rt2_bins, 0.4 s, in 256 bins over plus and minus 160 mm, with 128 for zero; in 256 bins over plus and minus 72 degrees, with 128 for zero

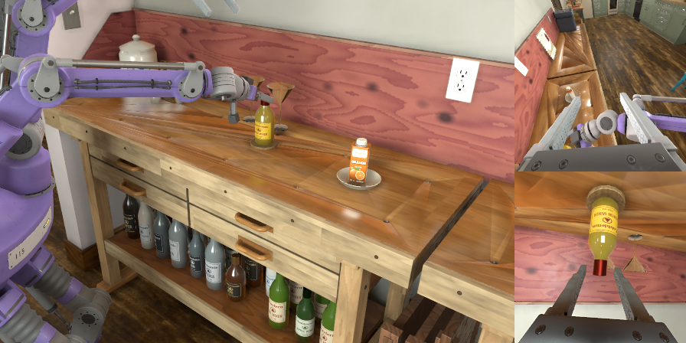R 616 338 1041, 40 82 -42, -90 44 0, 52. L 522 167 1319, 58 -58 -57, -70 -71 0, 75. Camera 673 -1010 1473, -4 89 -45, 100 5 1

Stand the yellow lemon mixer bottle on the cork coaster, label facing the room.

0 106 81 156 128 128 128 0 128 128 128 128 128 128 16
